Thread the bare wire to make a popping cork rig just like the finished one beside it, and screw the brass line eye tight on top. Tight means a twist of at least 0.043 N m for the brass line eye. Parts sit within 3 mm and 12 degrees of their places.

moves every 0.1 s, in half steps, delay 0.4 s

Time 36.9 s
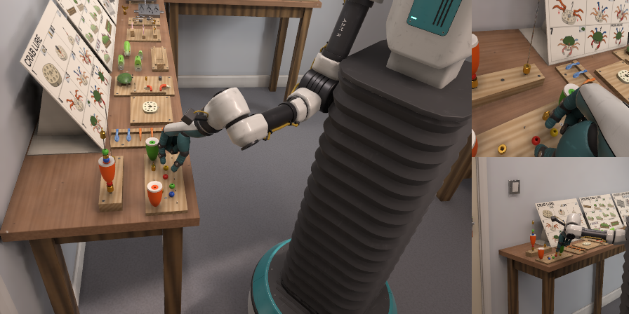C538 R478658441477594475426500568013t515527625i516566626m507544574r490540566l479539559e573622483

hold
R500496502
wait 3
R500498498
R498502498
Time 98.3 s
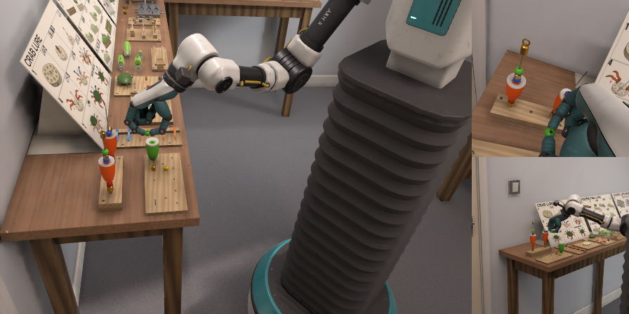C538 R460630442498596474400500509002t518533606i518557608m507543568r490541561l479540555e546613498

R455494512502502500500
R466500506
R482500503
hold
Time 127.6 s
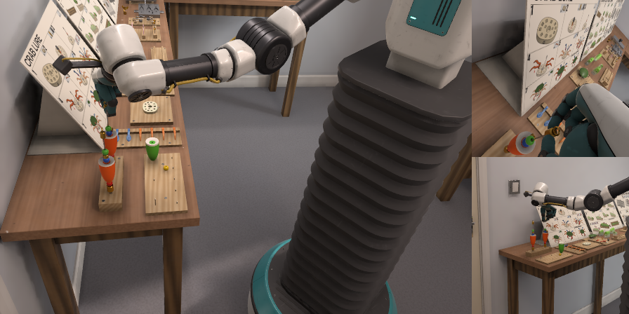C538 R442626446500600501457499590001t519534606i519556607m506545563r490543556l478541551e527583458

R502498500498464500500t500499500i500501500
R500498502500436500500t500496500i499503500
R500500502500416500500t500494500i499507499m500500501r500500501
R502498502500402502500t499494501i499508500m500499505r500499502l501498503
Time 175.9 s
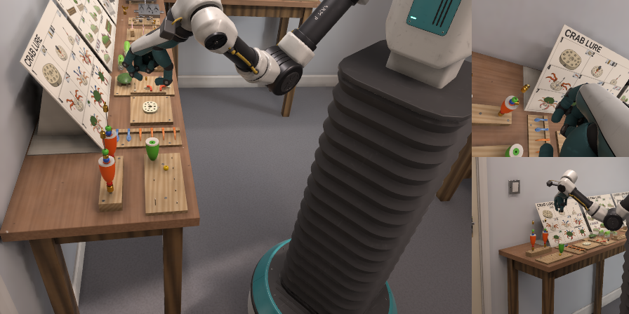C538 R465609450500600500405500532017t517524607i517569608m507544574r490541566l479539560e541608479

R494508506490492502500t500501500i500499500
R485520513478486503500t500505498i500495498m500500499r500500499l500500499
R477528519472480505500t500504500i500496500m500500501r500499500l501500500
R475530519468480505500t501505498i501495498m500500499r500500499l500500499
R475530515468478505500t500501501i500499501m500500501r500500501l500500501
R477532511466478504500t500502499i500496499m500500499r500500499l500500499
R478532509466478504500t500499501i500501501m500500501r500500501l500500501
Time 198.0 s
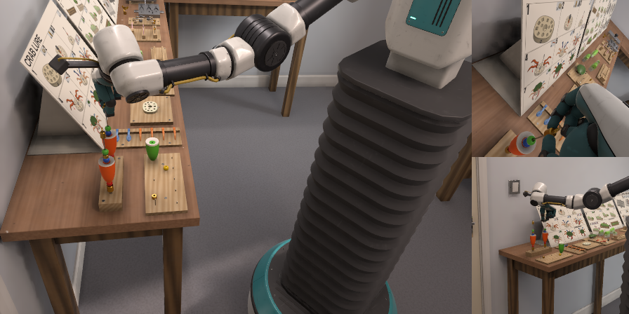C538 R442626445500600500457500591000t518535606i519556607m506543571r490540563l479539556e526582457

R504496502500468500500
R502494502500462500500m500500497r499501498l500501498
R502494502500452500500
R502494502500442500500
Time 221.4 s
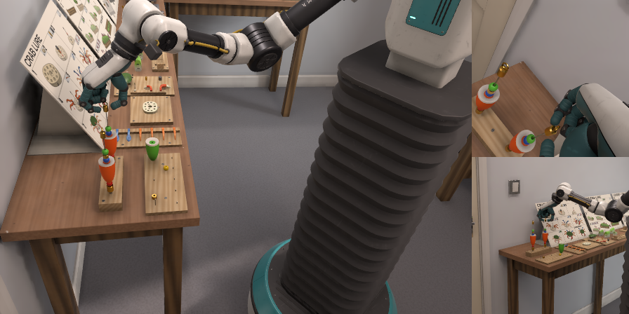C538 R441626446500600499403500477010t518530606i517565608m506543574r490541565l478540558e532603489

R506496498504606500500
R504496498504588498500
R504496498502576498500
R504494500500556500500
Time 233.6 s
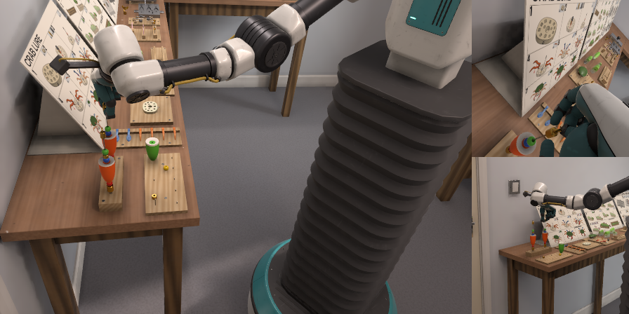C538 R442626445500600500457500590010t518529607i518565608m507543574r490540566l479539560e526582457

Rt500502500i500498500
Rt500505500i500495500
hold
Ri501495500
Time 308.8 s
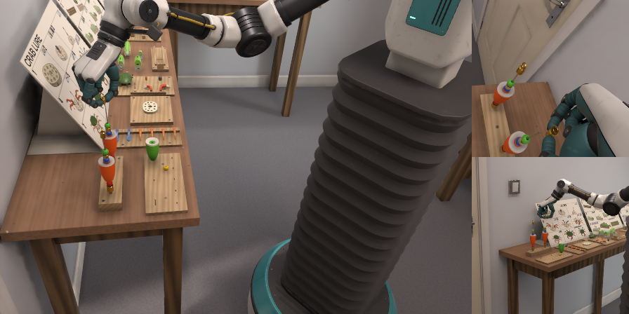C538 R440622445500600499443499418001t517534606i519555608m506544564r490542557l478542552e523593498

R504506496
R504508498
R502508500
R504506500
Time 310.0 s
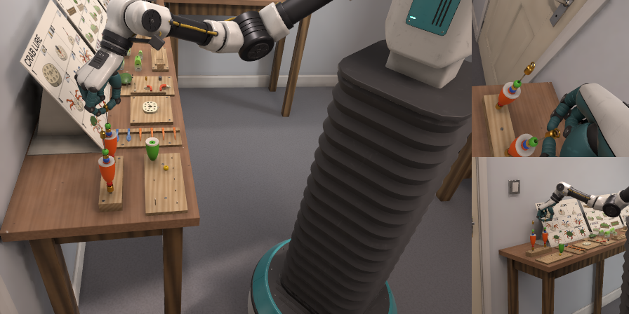C538 R441626444500600499443499418002t517533606i519554607m506544564r490542557l478542552e524595497

R504498504500544500500m500501499r500500499
R504498504500544500500
R504498504500550500500
R504498502500562498500
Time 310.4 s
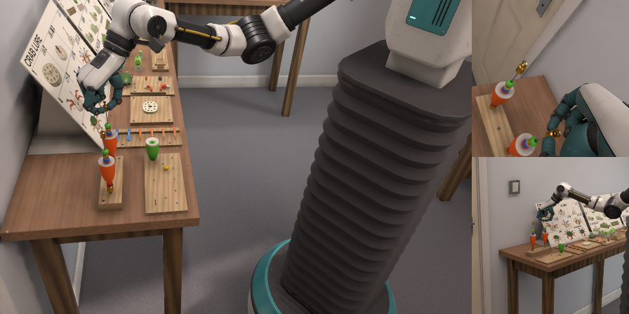C538 R441626444500600499427499431001t517533607i519555608m506544563r489543557l478542551e527598497

R504498502502574498500
R506498500502582500500
R506498500502584500500
R506498500502586500500
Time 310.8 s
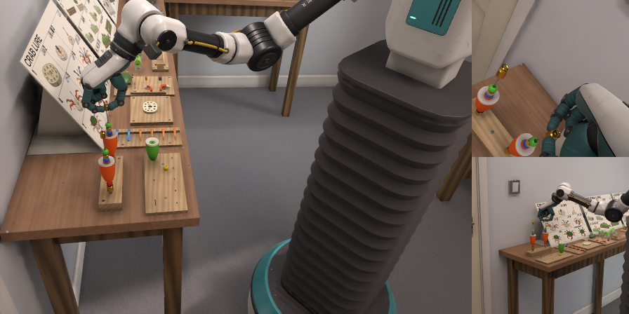C538 R441626445500600499406500466002t517533607i519555608m506545563r490543556l478542551e530601493

R504498500502586500500
R506498498502586500500
R506498498502586498500
R506498498502588498500
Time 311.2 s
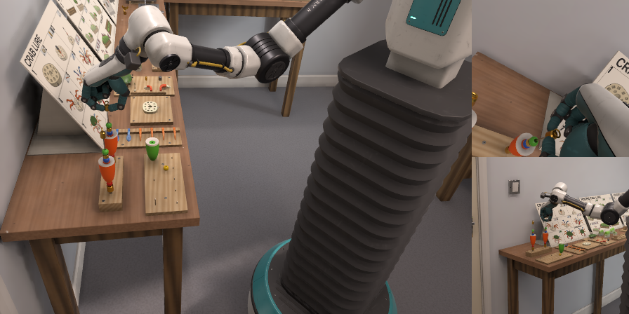C538 R441626446500600499401500514002t517533607i519555608m506545563r490543556l478542551e533602480

R504498500502588500500
R506498498502582500500
R506496500500556500500
R506496500500526500500
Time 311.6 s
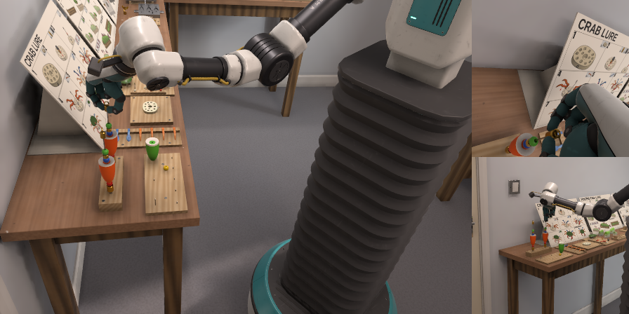C538 R442626446500600500430501572002t517533607i519555608m506545563r490543556l478542551e531594466

hold
Rt500505497i501494497
hold
Rt500503498i500496498
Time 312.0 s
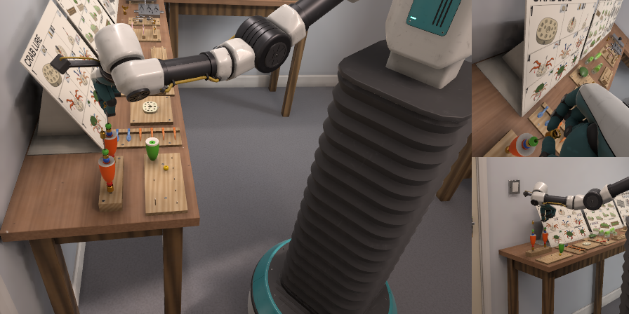C538 R442626445500600500457500590002t517533607i519555608m506545563r490543556l478542551e526582458

R502498500500496500500t501500500i500499500
R502498500500480498500t500498500i500502500
R502498502500454500500t500495500i500504500
R504496502500432500500t499493500i499509499m500499502r500499502l500499501
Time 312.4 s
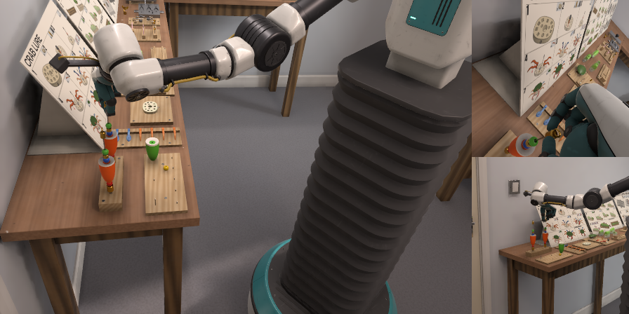C538 R442626446500600500457500590002t517534607i519555608m506545563r490543556l478542551e526582458

R504494502500414500500t500495500m500498506r500497503l501499504
R502494502500400500500t501500500i499505500m500498507r500498507l501497504
R500496502500390502500t501502500m500499507l501499505
R500496500498384502500m500500506r500500503
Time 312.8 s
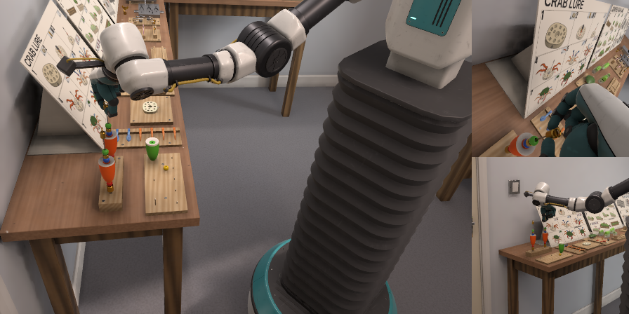C538 R442626446501600500429500571011t517528607i518562607m506545564r490542557l478541551e530591463

R500496498498382500500r500500502l500500503
R500494498498382500500r500500502
R500494498498384500500l500500502
R502494498498388500500r500500502
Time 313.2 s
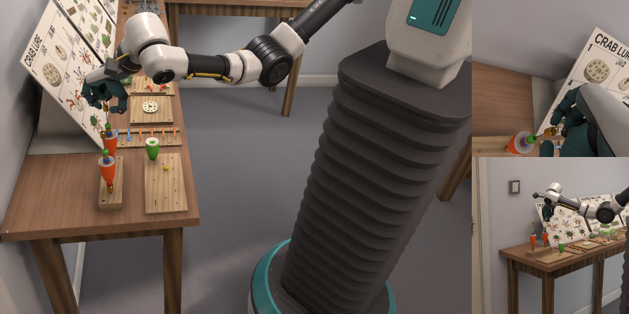C538 R441626446500600501400500504010t518529607i518565608m506543573r490541563l478540557e533602479

R502494496498390500500l501500501
R502494496496396500500
R502496496496404498500
R500494498496420498500
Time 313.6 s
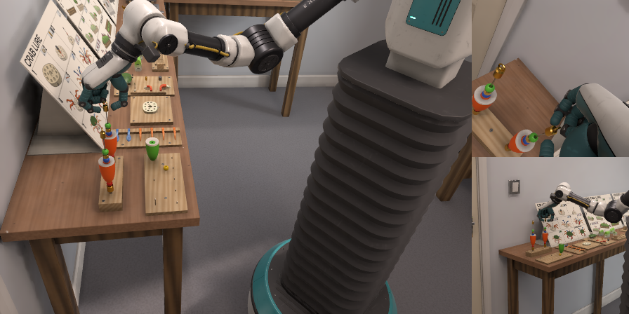C538 R441626445500600501420501440010t518529607i518565608m506543574r490541565l478539559e528599496

R500494498498432500500m500500501
R502492498500440500500
R504494498500444500500
R506492498500462500500
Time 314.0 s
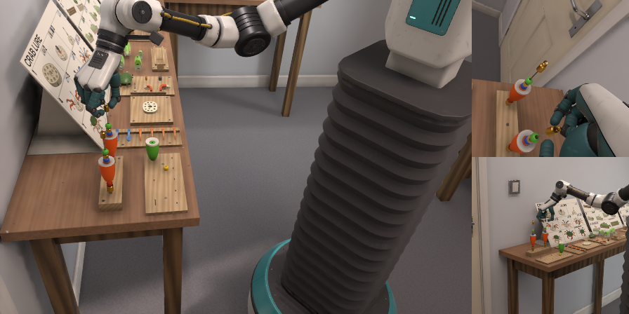C538 R441626445500600500473500404010t518529607i518565608m506543574r490540566l479539559e519589494

hold
hold
hold
hold
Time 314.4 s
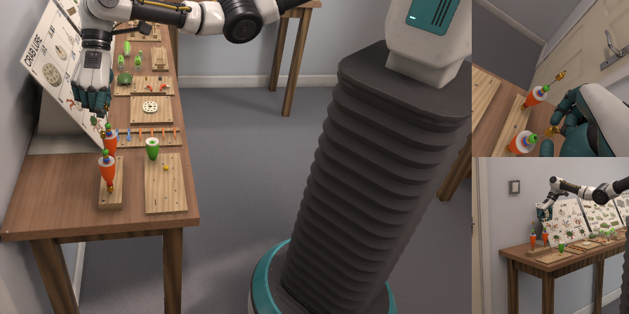C538 R441626444500600500509500400010t518529607i518565608m506543574r490540566l479539559e513576485

hold
R506496500
hold
hold
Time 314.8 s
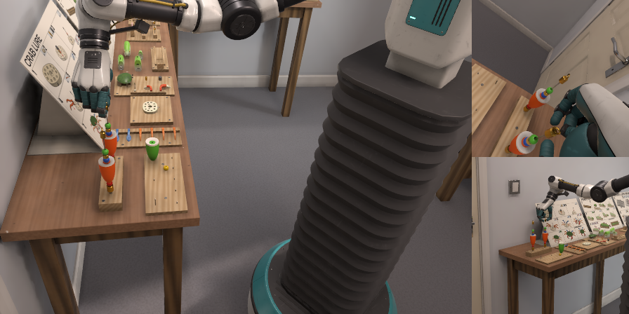C538 R441626444500600500510500400010t518529607i518565608m506543574r490540566l479539559e513576484

hold
Rt500505500i501495500
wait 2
Ri500495500
Ri500495500
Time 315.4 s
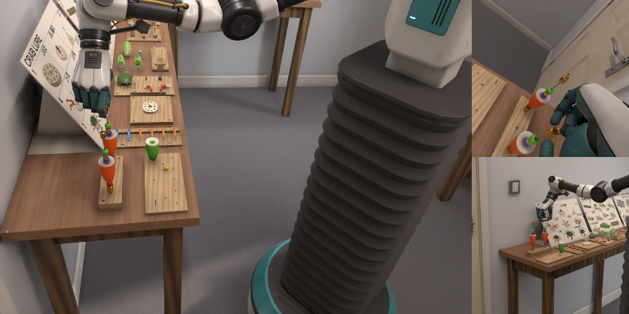C538 R441626444500600500510500400009t518530607i518564608m506543574r490540566l479539559e513576484

Rt500502499i500495500
R504496500500510500500t500499499i500499499
R504496502500532500500t500502498i500498498m500500498r500500498l500500499
R506496504500550500500t501505497i501496497m500500497r500500497l500500497
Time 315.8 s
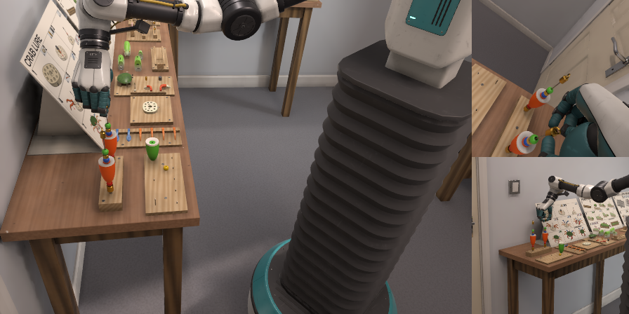C538 R441626444500600500510500400002t518534607i518558608m506543574r490540566l479539559e513576484

R506496504500556500500m500500497l501500497
R506496500500564500500t501506498i501494498m500500497r500500497
R504496500500580500500t501505498i501495498m500500497r500500497l501501498
R506496500500592502500t500503499i500497499m500500497l500500498
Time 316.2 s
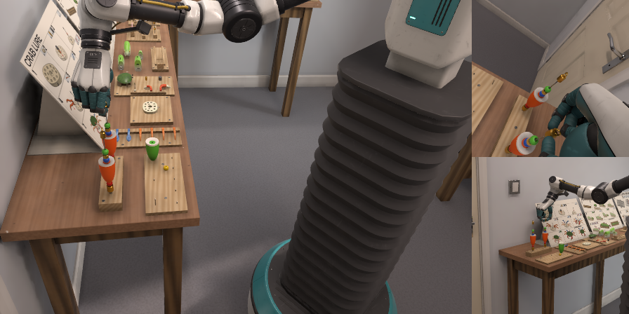C538 R441626445500600500491500400001t517534606i519557607m507543573r490540564l479539558e516584490

R506496500500600502500m500500497r500500497l500500498
R504496500500606500500t500505498i501496498m500500497l500500498
R504498500500612500500i501495497m500500497r500501497l500501498
R504498502502614500500t501506497i501494497m500500497l500501498
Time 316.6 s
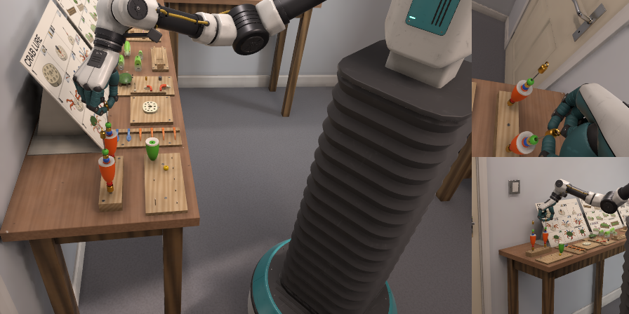C538 R441626445501600500451501413001t518534606i519556608m507543570r490540561l479540555e524595498

R506498502502616500500t501507497r500501498
R506498500502618500500m500501498r500501498l500501499
R506498498502620500500i501493497l500501499
R506498498502620498500r500501499
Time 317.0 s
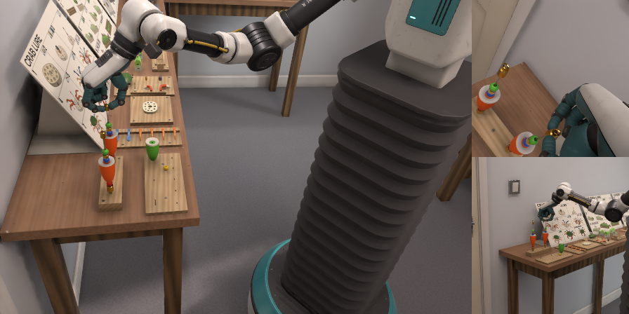C538 R441626446500600499406500467001t517534606i519556608m507543566r490541558l479540553e532602489

R506498498502606498500
R508498498504590498500
R508498498502578498500
R508498498502556498500
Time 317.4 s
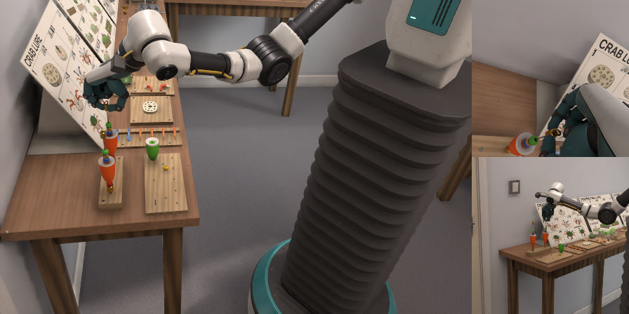C538 R442626446500600499415500553001t518535606i519556608m507544563r490542556l478542551e532598470

R506498500500528498500m500501499r499501499
Rt501505498i501495497
Rt501504498
R504496500500500500500t500505498
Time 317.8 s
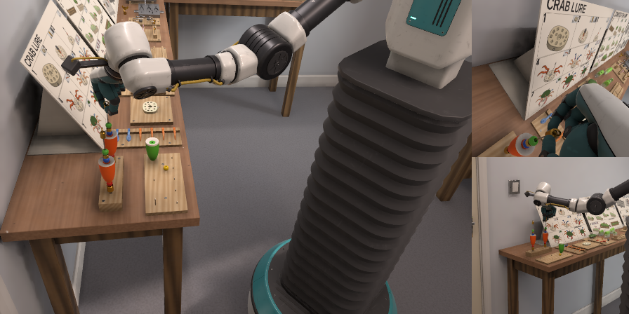C538 R442626446500600500454500589001t518535606i519556608m507544563r490542556l478542551e527584458

Rt500505498
Rt500503499i500497499
R502496500500496502500t500501500i500499500
R502496500500484502500t500498500i500501500
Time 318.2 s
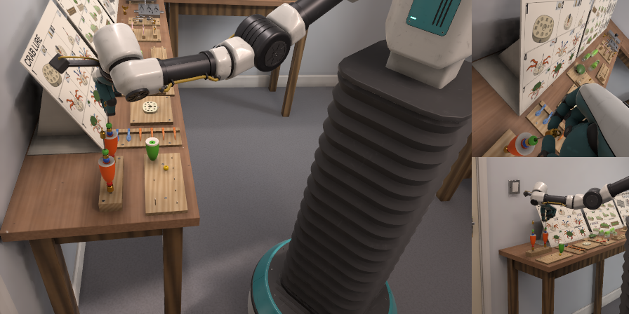C538 R443626446501600500457500590002t518534606i519556608m507545563r490543556l478542551e526582457

R502498502500460502500t501496500i500504499
R502496502500436500500t500494500i499508499m500500501r500500501l500500501
R502496504500418500500t500494501i499508500m500499505r500499504l501498503
R502496502500402500500t499499500i499505500m500498507l501497504
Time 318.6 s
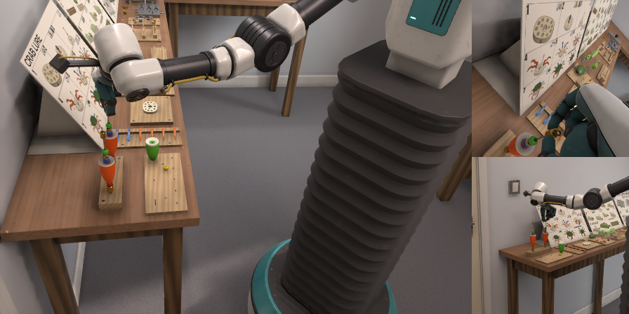C538 R442626445500600500454500589003t518534607i518557608m507545563r490543556l478542551e527584458

R502498502500390502500m500498507r500498506l500499503
R500496500500384502500m500500506r500500504l500500502
R500494500500384500500m500500505r500500504l500500502
R500494498500384500500r500500502
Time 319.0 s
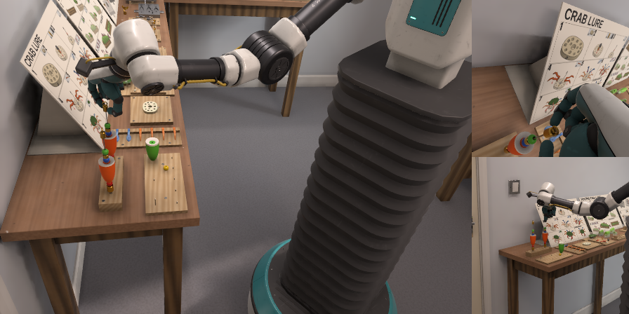C538 R442626446500600501411500546011t518528607i518565607m507544568r490542559l479539554e532597469

R500496496500384500500r500500502l501500502
R498496496498388500500r500500502
R498494498498394500500l501500502
R500494498498398498500r500499501
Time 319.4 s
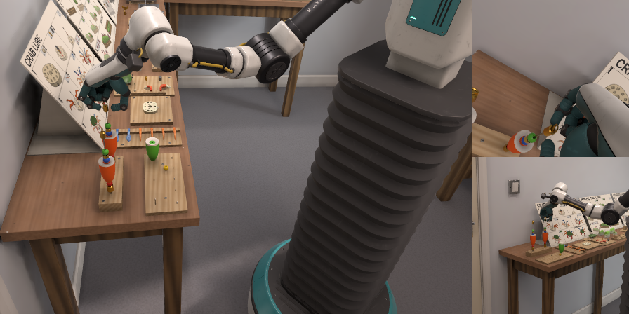C538 R441626446500600501402500479010t517529606i518565607m507543574r490541564l478539557e532603488

R500494498498400498500
R500494496498414498500l500500501
R502494496498430498500
R502494498498440500500
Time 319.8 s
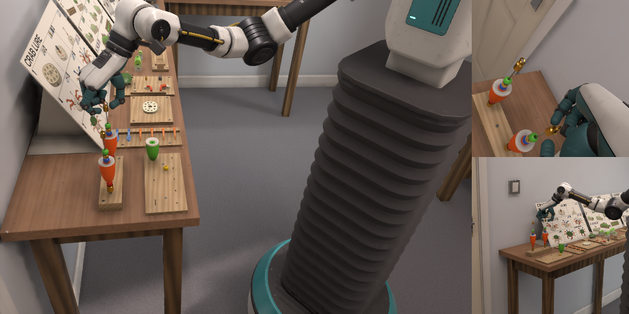C538 R441626445499600501449501414010t517529606i518565607m507543574r490541566l479539559e525595498

R502494500500444500500
R504494498500456500500
R506494496500476500500
hold
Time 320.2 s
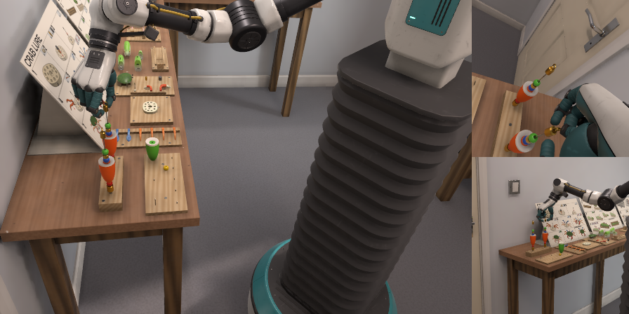C538 R440626445499600500494500400010t517529606i518565607m507543574r490540566l478539560e517584491

hold
R506496502
R506496502
R508498502
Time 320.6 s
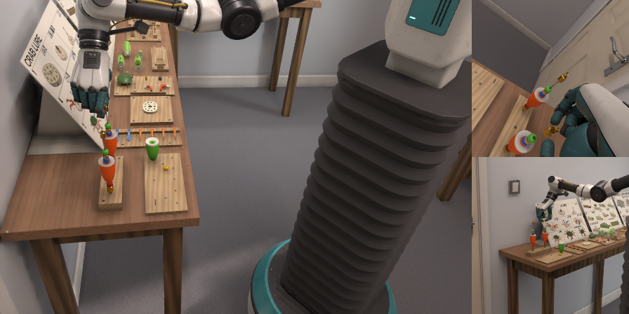C538 R440626444499600500510500400010t517529606i518565607m507543574r490540566l478539560e513576484

R510498502
R510498502
hold
hold
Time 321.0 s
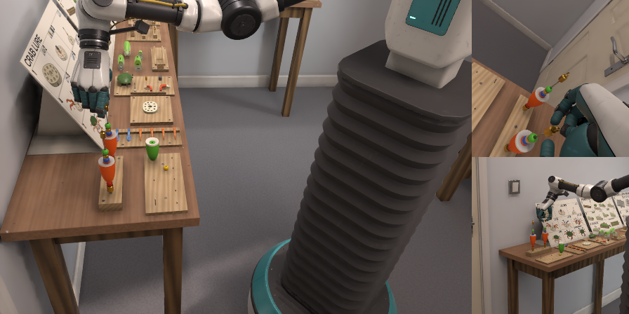C538 R440626444499600500509500400010t517529606i518565607m507543574r490540566l478539560e513576484

hold
Rt500505500i500496501
hold
Ri500495500
Ri501494500
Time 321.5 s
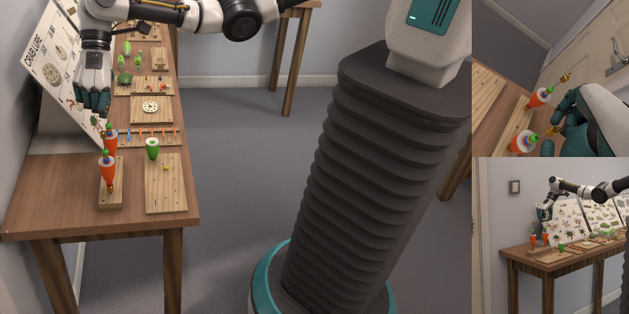C538 R441626445499600500509500400010t517529606i518565607m507543574r490540566l478539560e514577485

hold
Rt501497500i501495500
Rt500499499i500499499
Rt500503498i500497498m500500498r500500499l500500499
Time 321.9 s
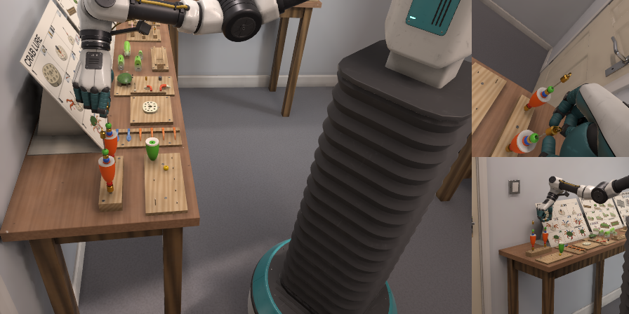C538 R441626445499600500509500400002t517534607i518559608m507543574r490540566l478539560e514577485

Rt501507497i501496497m500500497r500500497l501500497
Ri501495497m500500497
R504496502500512500500t501507497i501494497m500500497r500500497l501501497
R504496502500536500500m500500497r500500497l501501498
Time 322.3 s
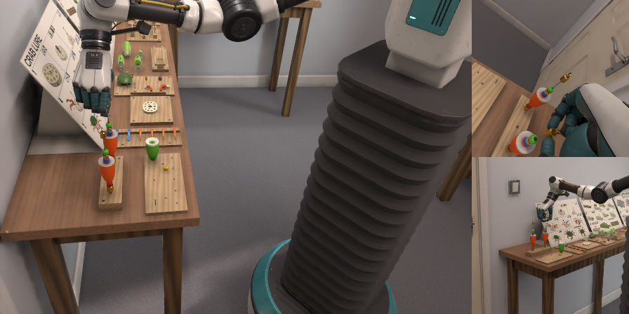C538 R441627445499600500509500400002t517534606i519557608m507543573r490540565l478539559e514577485

R504496502500554500500m500500497l500500498
R506496500498564502500i501494497m500500497r500500497l500500498
R504496502500574502500m500500497l500500498
R504496502500586500500
